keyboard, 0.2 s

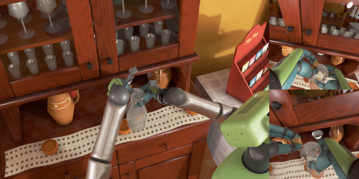R -26 1026 966, -73 69 1, 3 1 100, 46, tips 14 15 125, 21 74 126, 5 78 126, -13 75 122, -27 69 110. L -58 944 953, 47 75 47, 71 0 -71, 17, tips 15 -31 124, 24 -63 126, 6 -64 125, -10 -42 56, -22 -42 51. Camera 1249, -3 71 71, 100 4 0

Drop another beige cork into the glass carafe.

R> x15 L> d17 f6 w4 j1 x15
